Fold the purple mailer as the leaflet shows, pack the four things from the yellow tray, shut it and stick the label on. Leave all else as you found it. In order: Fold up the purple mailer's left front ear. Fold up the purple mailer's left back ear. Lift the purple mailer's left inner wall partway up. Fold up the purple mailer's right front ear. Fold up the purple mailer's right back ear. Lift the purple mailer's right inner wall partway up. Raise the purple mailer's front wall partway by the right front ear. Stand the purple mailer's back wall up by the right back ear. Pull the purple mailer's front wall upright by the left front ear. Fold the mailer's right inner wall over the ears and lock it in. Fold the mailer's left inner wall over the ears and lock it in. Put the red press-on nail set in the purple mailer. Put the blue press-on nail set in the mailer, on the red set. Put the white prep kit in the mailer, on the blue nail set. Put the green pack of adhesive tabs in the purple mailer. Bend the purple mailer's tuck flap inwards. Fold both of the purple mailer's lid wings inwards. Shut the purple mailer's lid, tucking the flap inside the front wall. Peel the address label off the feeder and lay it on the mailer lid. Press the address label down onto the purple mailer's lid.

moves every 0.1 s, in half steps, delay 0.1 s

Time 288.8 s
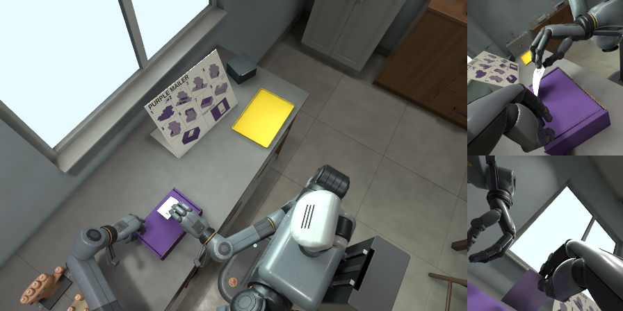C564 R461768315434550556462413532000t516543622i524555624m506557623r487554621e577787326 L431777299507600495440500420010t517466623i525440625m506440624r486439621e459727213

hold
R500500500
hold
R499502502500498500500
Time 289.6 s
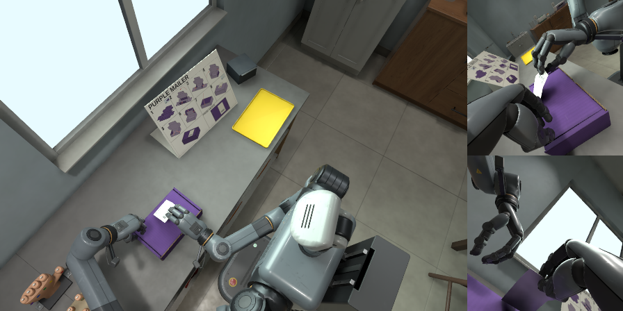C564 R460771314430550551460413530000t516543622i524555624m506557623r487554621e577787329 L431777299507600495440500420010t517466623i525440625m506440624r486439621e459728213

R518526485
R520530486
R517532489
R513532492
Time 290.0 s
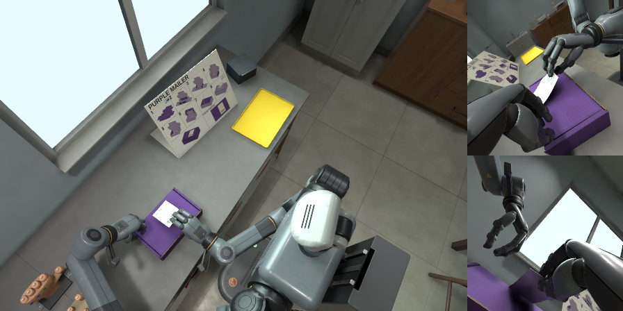C564 R464777311430550551460414530000t516543622i524555624m506557623r487554621e581787330 L431777299507600495440500420010t517466623i525440625m506440624r486439621e459728213

R511530491
R509528492
R506522496
R504516499
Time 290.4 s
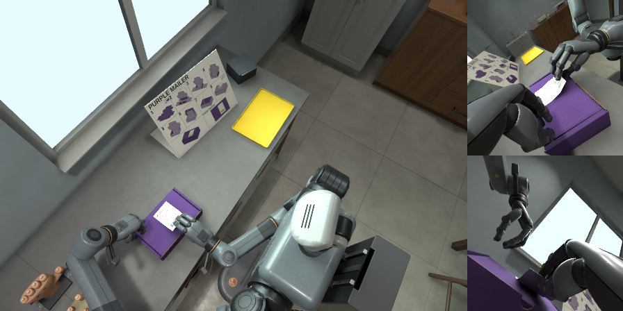C564 R466783309430550551460413530000t516543622i524555624m506557623r487554621e582788330 L431777299507600495440500420010t517466623i525440625m506440624r486439621e459728213

hold
R500502500
hold
hold
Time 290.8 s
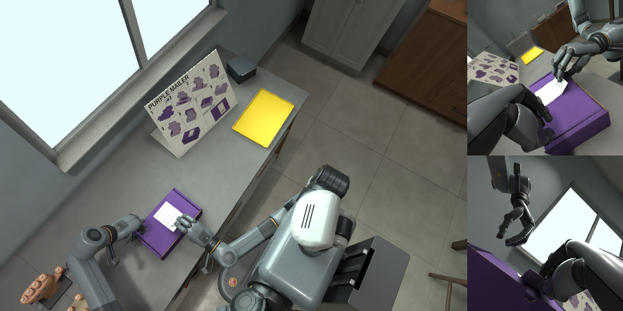C564 R466784309430550551460414530000t516543622i524555624m506557623r487554621e582788330 L431777299507600495440500420010t517466623i525440625m506440624r486439621e459728213

R500500500500502500500 L526504528
R501500498500504500500 L551510555
R503500499500504500500 L562512567
L562512567
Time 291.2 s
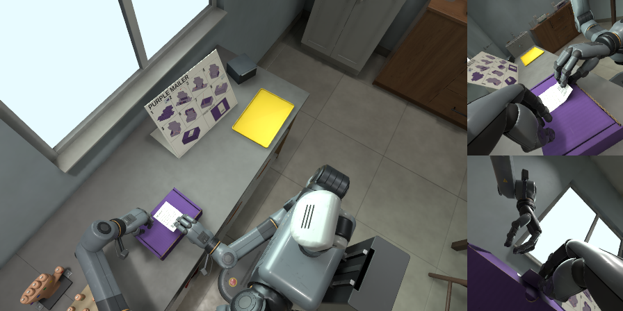C564 R466784309431550552460414531000t516543622i524555624m506557623r487554621e582788329 L439779308507600494440500420010t517466623i525440625m506440624r486440621e458729217

R501500498500502500500 L560516565
L555520561
L540528543
L521534524
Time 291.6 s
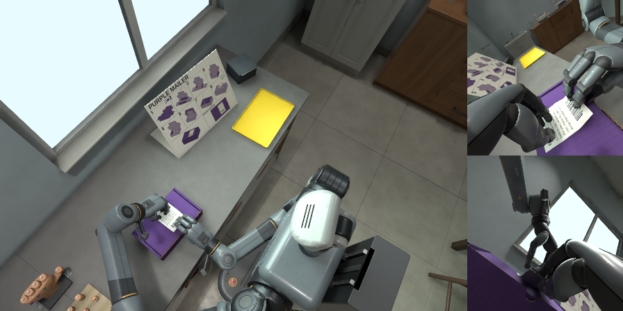C564 R466784309432550553461414531000t516543622i524555624m506557623r487554621e581788329 L451783321507600494440499420010t517466623i525440625m506440624r486440621e457733224

L508522509500500500500
hold
hold
hold
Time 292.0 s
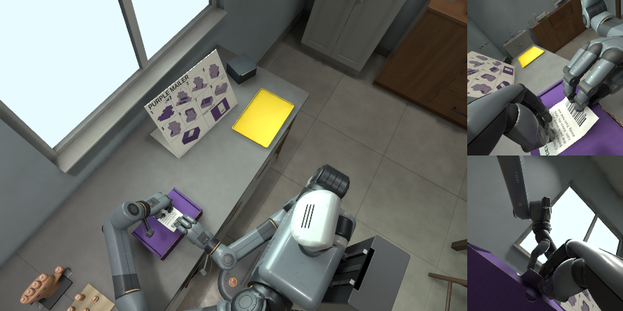C564 R466784309432550553461414531000t516542623i524555624m506557623r487554621e581788329 L452786322507600494440499420010t517466623i525440625m506440624r486440621e457734225

L500504500
Rt502505498m500498500r500499500 L500508500
L500512500
hold
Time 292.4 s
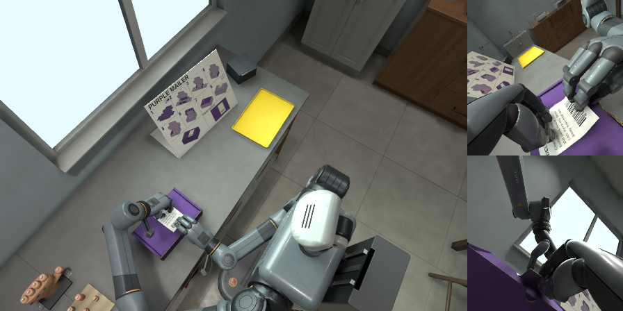C564 R466784309432550553461413531000t517542622i524555624m506556623r487553621e581788329 L452787322507600495440500420010t517467623i525440625m506441623r486440621e457734225

L499512497m500498502
R499500502
L499514497
hold
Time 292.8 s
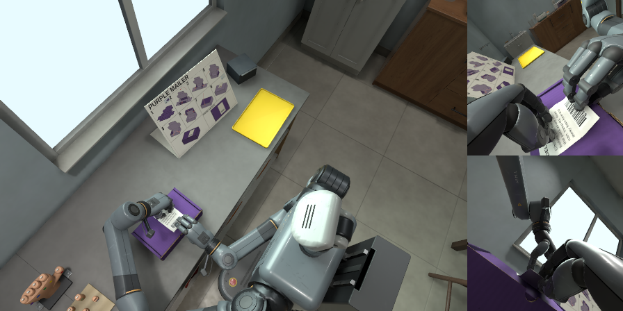C564 R466784309432550553461413531000t517542622i524555624m506556624r487553621e581788329 L452787322507600495440500420010t517467623i525440625m506441623r486440621e457734225

Lm500497503
hold
Lm500496503
hold
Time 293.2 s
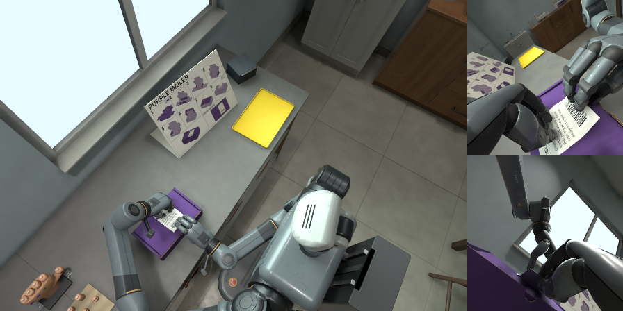C564 R466784309432550553461413531000t517542622i524555624m506556624r487553621e581788329 L452787322507600495440500420010t517467623i525440625m506442624r486440621e457735225

hold
Rt500503499i500498499m500499499 Lm500495503
Rt501500500i500499500m500499500 Lm500494504
R500500500t500499500i500501500m500501500r500501500
Rt500498500i500502500m500502500r500502500 Lm500493504
Rt500498500i500503500m500503500r500503500
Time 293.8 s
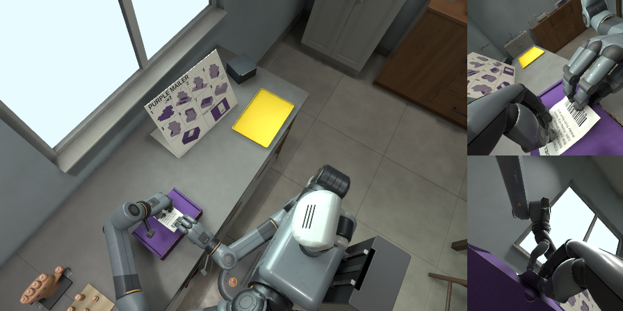C564 R466784309432550553461413531000t517541623i524556624m506557623r487554621e582788329 L452786322507600495440500420009t517467623i525440625m506442624r486440621e457735225

Rt500497500i500503500m500504500r500504500 L497514497m500492504
Rt500491500i501505500m500506500r499509500
Rt500489501i500505501m500504501 Lm500491504
Rt499488501m500503501
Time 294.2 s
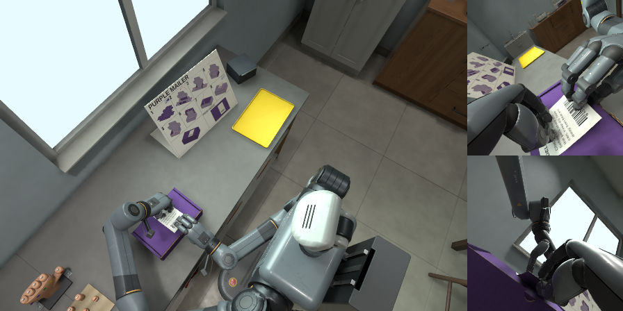C564 R466784309432550553461413531012t517533623i525561624m506563624r486561621e582788329 L452786322507600495440500420010t517467623i525440625m506441624r486440621e457735225

R498500499t499491501r500503500
Ri500501500
R500502500t499493500 Lm500491505
R501500498t499493500 Lm500490505
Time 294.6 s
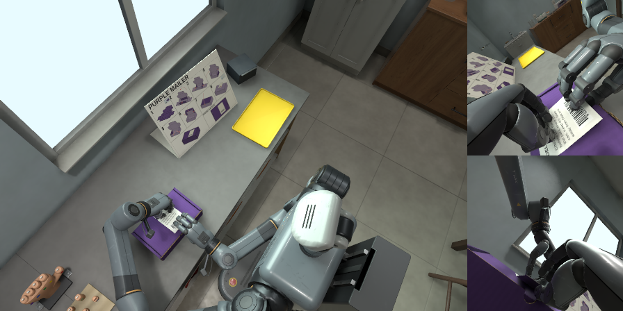C564 R466783309432550553461413531017t517530623i525563625m506564624r486564621e581788329 L452786322507600495440500420010t517467623i525440625m506441624r486440621e457734225

hold
R506500496t499494501
R510500491 L498514499m500489505
R515500488
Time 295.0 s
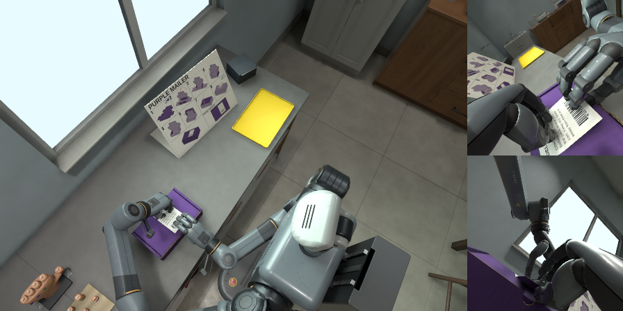C564 R467783309432550553461413531020t517527623i525564625m506564624r486564621e582788328 L452786322507600495440500420010t517467623i525440625m506441624r486440621e457734225

R520500484 L498512499
R534494495t500497501 Lm500489505
R558482509t500498501 Lm500489504
R574468536t499501500
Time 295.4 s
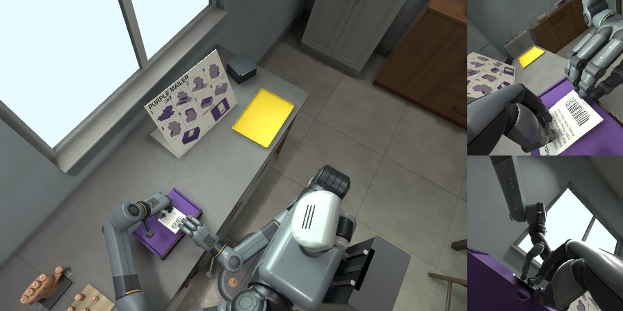C564 R475781307432550553461414531022t517525624i525564625m506564624r486564621e588788330 L452786322507600495440500420010t517467623i525440625m506440625r486440621e457734225

R570462568t500504499 Lm500489504
R560462590t500504499 Lm500489504
R556462595
R558460596t500502500
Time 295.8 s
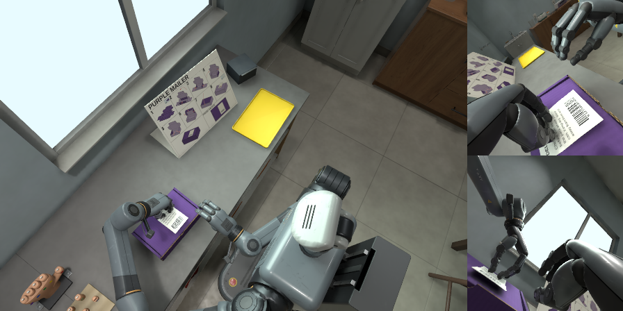C564 R490773324432551552460414531019t517528623i525564625m506564624r486564621e605785343 L452786322507600495440500420010t517467623i525440625m506440624r486440621e457734225

R558460596
R552464583
R539472564 L500512500
R523484539 Lm500488505
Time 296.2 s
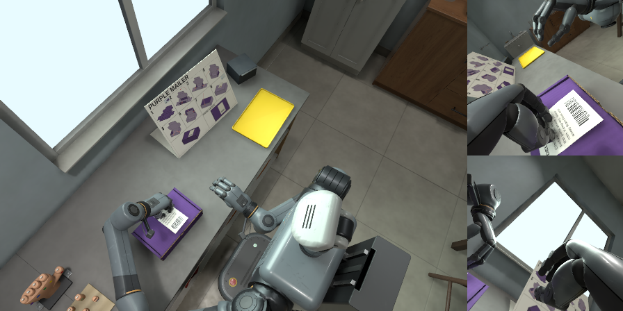C564 R501765342431551552460414531017t517530623i525564625m506564624r486564621e619776356 L452786322507600495440500420010t517467623i525440625m506440624r486440621e457734225

R509494518
L500514500
hold
R497502501
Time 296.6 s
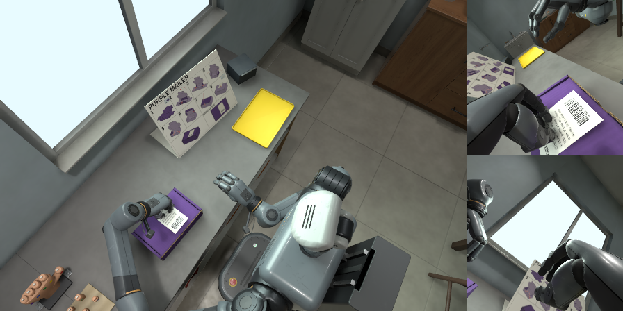C564 R503764344432550553461414531017t517530623i525564625m506564624r486564621e621774357 L452786322507600495440500420010t517467623i525440625m506440624r486440621e457734225

hold
R497502503
R496504505
hold
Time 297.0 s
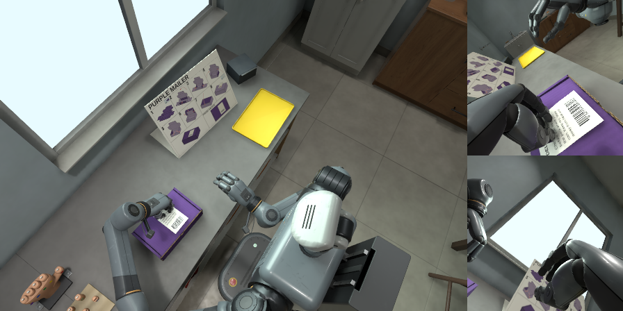C564 R502764344432550553461414531017t517530623i525564625m506564624r486564621e621774357 L452786322507600495440500420010t517467623i525440625m506440624r486440621e457734225

Lm500487505
hold
hold
L498506499
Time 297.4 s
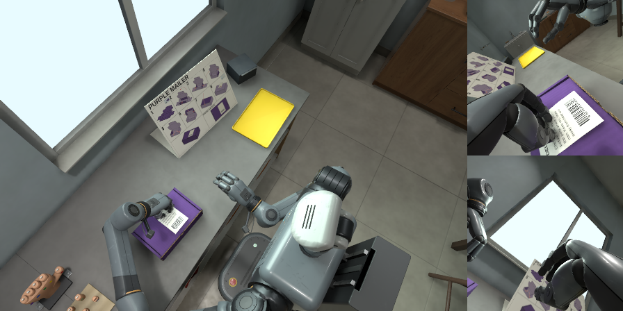C564 R502764344432550553461414531017t517530623i525564625m506564624r486564621e621774357 L452786322507600495440500420010t517467623i525440625m506440624r486440621e457734225

L501498498
L506492496
L514490490
L523494476
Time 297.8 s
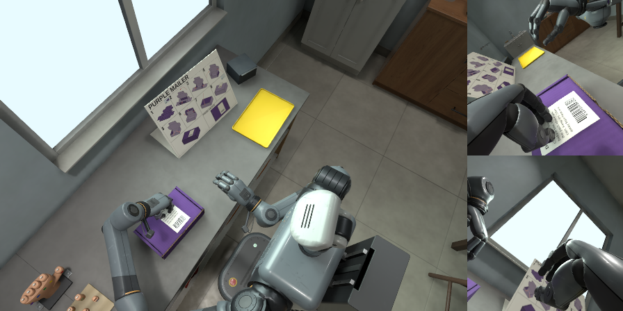C564 R502764345432550553461414531017t517530623i525564625m506564624r486564621e621774357 L453785321507600494440500420016t517467623i525440625m506428629r486440621e457733223

L525500464m500507498
L521510469m500510496
L514518484499502497500m500510496
L506514496m500506497
